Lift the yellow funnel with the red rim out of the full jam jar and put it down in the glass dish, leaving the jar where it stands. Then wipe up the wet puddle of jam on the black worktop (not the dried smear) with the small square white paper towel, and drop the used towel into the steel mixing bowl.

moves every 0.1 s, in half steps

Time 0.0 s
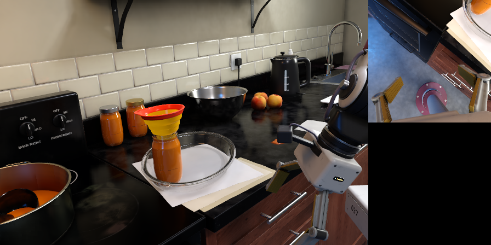C517 R542591381458589519496477597144

hold
R493488507499502502500
R482470517495506504500
R469446530494508506500
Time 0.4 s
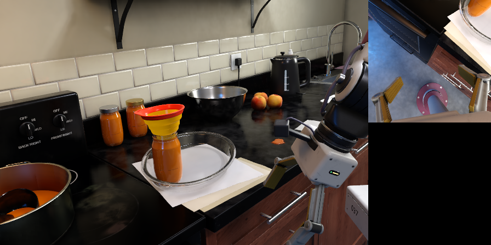C517 R540587383457588519499479598144

R460428541492512509500
R456412548492512509500
R455404550493512512500
R455398550493510512500
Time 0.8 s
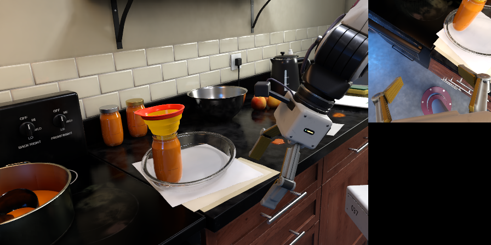C517 R532571391453587517507485599144

R458396549495508511500
R458396549495506511500
R457400551497508512500
R452408558497510512500
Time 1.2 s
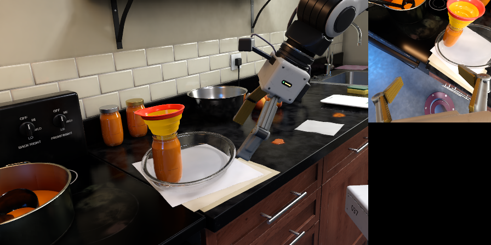C517 R524552401448584516513489599144

R446418568497514512500
R438430577495516511500
R434444584495518511500
R429458588495520511500
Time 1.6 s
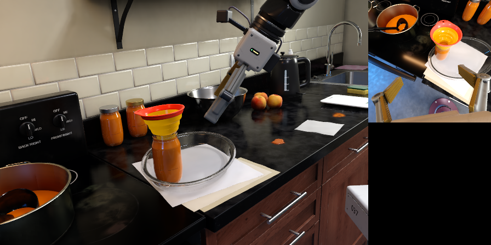C517 R513540415444581518523494597144

R427468591497522512500
R428478589497522512500
R431488584498520511500
R442494570497516508500
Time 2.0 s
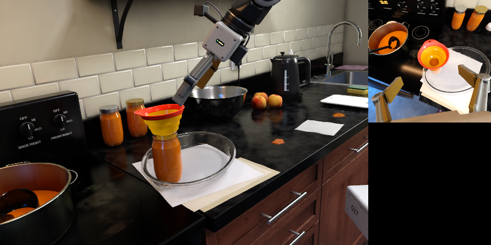C517 R500536431442578523535498594144

R456496555499512506500
R474498534
R488500516
R495500504501502503500
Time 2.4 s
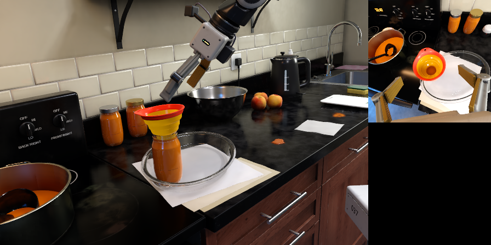C517 R495536437441577525539500592144

hold
hold
R497502501
R488516504
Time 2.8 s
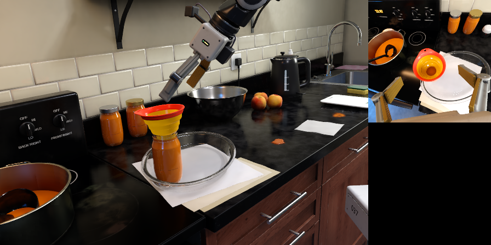C517 R495536437441577525540500592144

R475530510
R464544516
R458548519
R457554520
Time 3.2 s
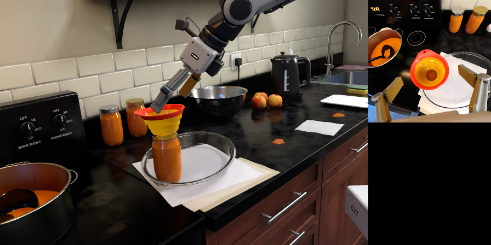C517 R488544440441577525540500592144

R458552519
R464544516
R472532511
R484516507
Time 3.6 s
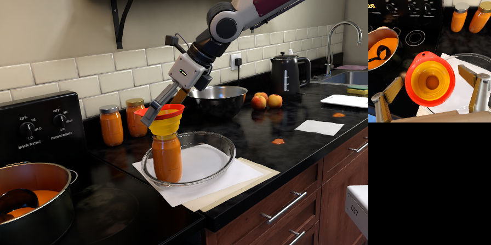C517 R482551442441577525540500592144

hold
hold
R500500500500500500460
R500500500500500500460
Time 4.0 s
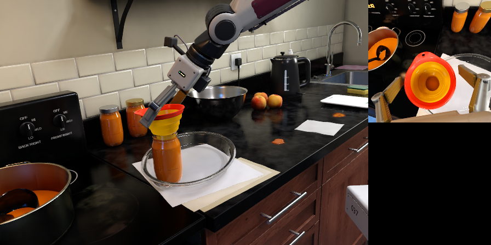C517 R481552442441577525540500592144

R500500500500500500460
R500500500500500500460
R500500500500500500466
hold
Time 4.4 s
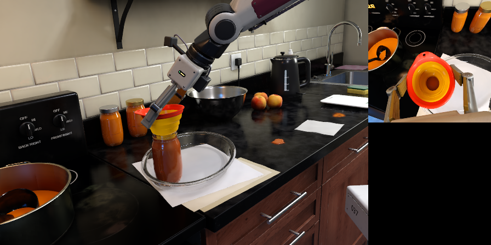C517 R481551442441577525540500592107

R500500500
R500492500
R500478500
R500462500
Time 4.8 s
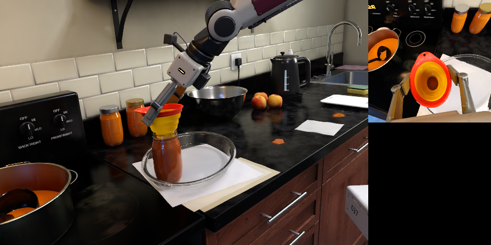C517 R482549442441577525540500592093

R500450500
R500446500
R500452500
R500470500
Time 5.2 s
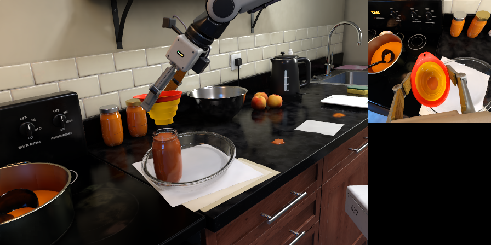C517 R482540442441577525540500592090

hold
R500498500
hold
hold
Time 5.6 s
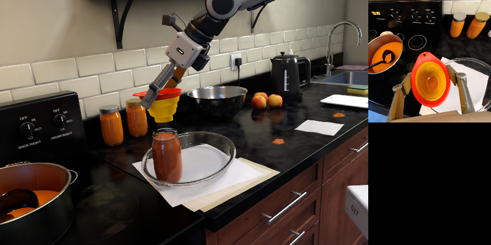C517 R482539442441577525540500592090

R512500522502504501500
R525500546502508501500
R542500576502514504500
R552502591502520504500
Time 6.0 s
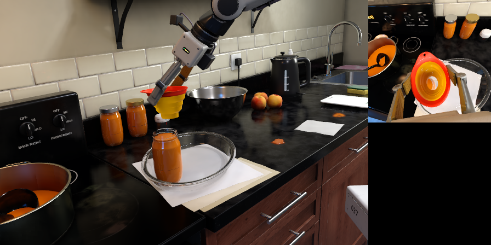C517 R487539452442576530545500589090

R560510601502524504500
R561518603503524502500
R558534600503522502500
R554552592503522502500
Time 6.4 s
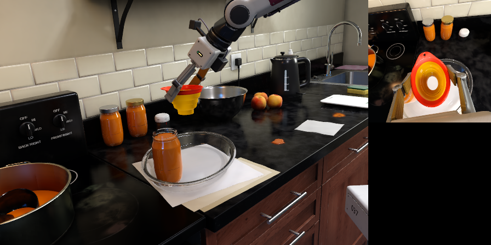C517 R497544471445574539557500582090

R544576577503518502500
R536592560502514501500
R522594537503508499500
R511582521
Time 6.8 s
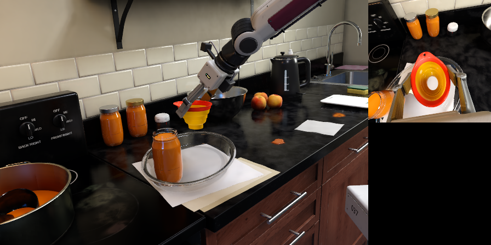C517 R503560481448573544564499577090

R505574510501504498500
R504566505
R503560502500502500500
R500552500
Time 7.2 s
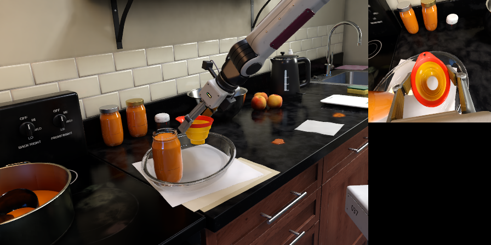C517 R504572482448573545565499576090

R500548500
R501546498
R501542498
R500536500
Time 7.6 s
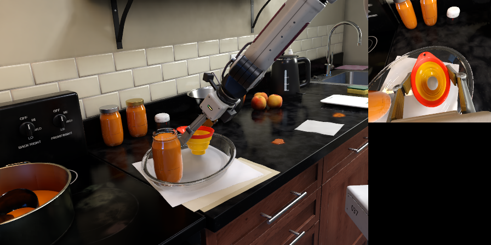C517 R504580482448573545565499576090

R500530500
R500518500
R500510500
hold
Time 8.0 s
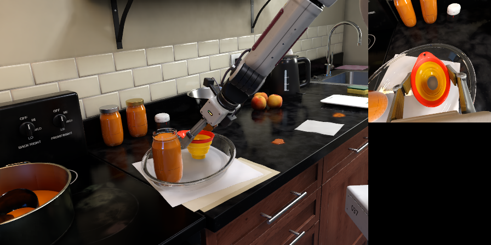C517 R504583482448573545565499576090

hold
hold
R500500500
hold
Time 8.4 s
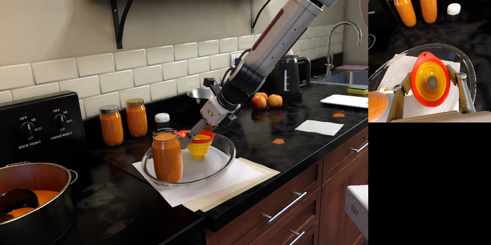C517 R504583482448573545565499576090

hold
hold
hold
hold
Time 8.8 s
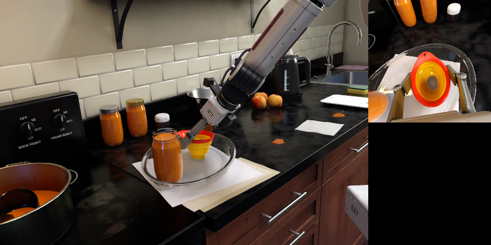C517 R504583482448573545565499576090

R500500500
hold
R500500500500500500540
R500500500500500500540
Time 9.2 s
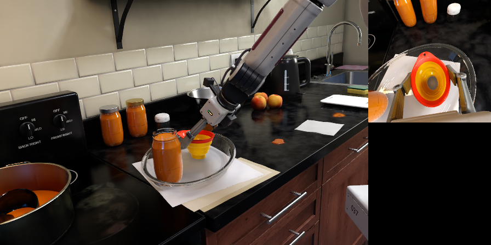C517 R504583482448573545565499576091

R500500500500500500540
R500500500500500500539
hold
hold
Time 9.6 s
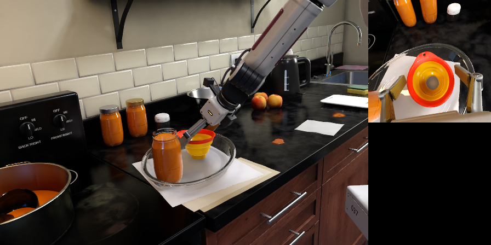C517 R504583482448573545565499576130

hold
hold
R500498500
R505484496
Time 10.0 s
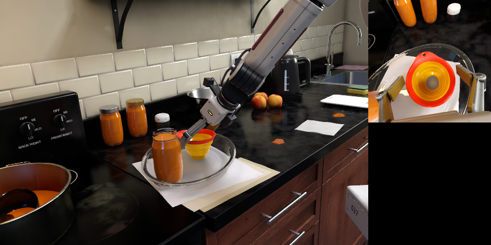C517 R504583482448573545565499576136

R510468492
R518454490
R522448490500502500500
R524446491
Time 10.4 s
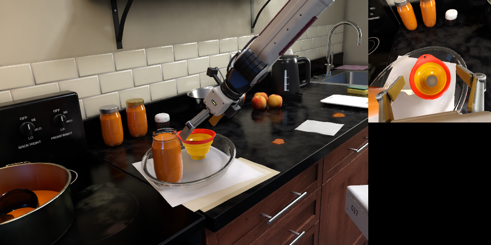C517 R507574480448573545565499576136

R538452500498506499500
R566464522498514499500
R592480545497524498500
R603498562497530498500
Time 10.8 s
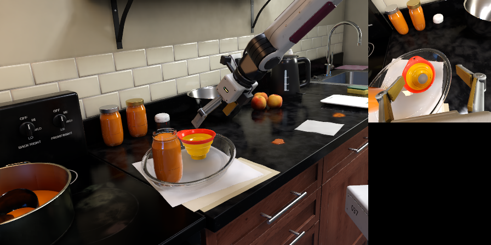C517 R520568485453574549573500569136

R604510567497534498500
R605514570498534499500
R607516571499536497460
R608516569498536496460
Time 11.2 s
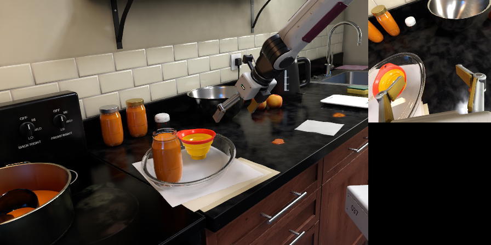C517 R539571498465575557586500552136

R608516565498536496460
R609514563498536499500
R611514560498536499500
R612514558498538499460
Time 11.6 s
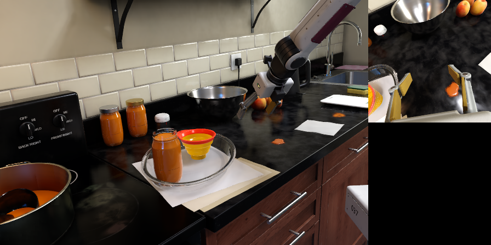C517 R560574509479576561595501531089

R614514552499538497460
R615514550499538497473
R617514547499538497500
R618514545498538499500
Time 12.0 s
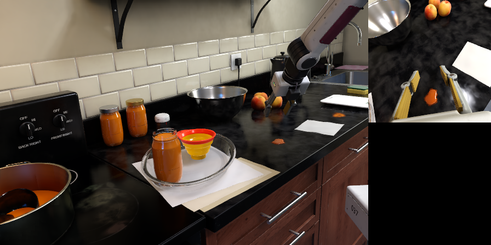C517 R581576519494577563600501508060

R620514542498538499500
R621514540498538499500
R619514539498538499500
R619514539498538499500
